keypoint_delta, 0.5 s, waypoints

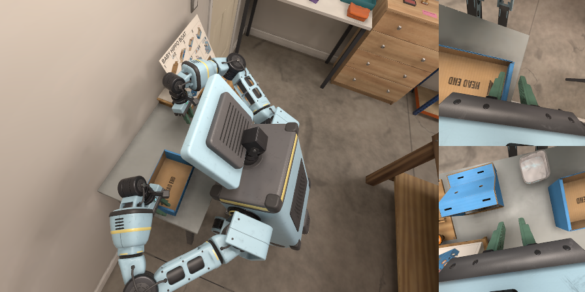R -39 861 624, 31 94 -12, -32 -2 -95, 30. L -113 931 215, 45 89 -13, -28 0 -96, 30. Base. Camera 1881, 10 87 49, 99 -12 0

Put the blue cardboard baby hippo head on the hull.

R513530535530485490529486490 L488434411419525525419525525 B500500500
